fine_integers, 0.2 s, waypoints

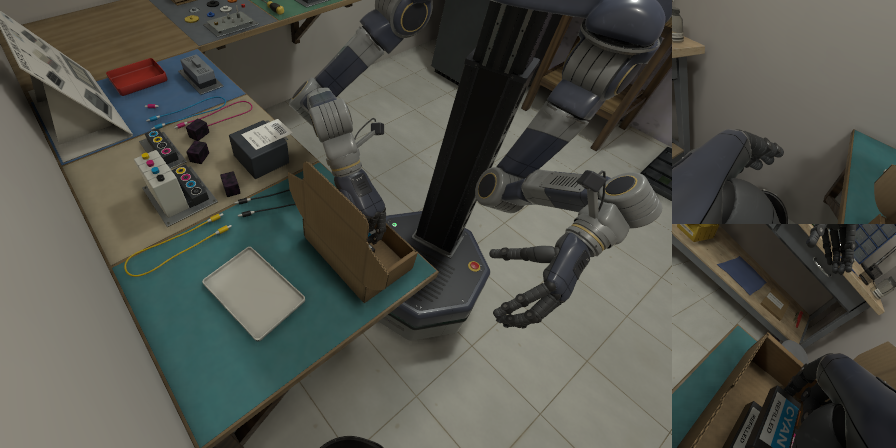R 474 -46 907, 8 -2 -100, 29 96 1, 41, tips 15 9 124, 15 84 125, 6 45 63, -11 42 56, -22 42 51. L 499 234 993, 33 -71 -62, -90 -43 0, 96, tips 15 12 123, 21 -106 124, 4 -106 125, -13 -107 122, -28 -104 102. Base. Camera 930 191 1562, -52 -35 -78, -57 82 1
47415,-4569,90695,4484,30223,-80,4073,1506,864,12432,1470,8398,12507,614,4478,6277,-1054,4245,5576,-2212,4199,5060,49889,23378,99335,20824,-13174,10126,9600,1504,1198,12309,2109,-10566,12423,397,-10620,12530,-1254,-10691,12154,-2814,-10437,10222,0,0,0

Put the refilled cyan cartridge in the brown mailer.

47705,-4751,88408,4469,30240,-135,2641,1604,2749,12259,1613,6651,12321,614,4480,6269,-1075,4269,5551,-2172,4198,5055,49911,23310,99366,20912,-13177,10078,9600,1501,1195,12310,2112,-10563,12425,395,-10616,12531,-1257,-10692,12153,-2815,-10435,10223,-23,-18,-1
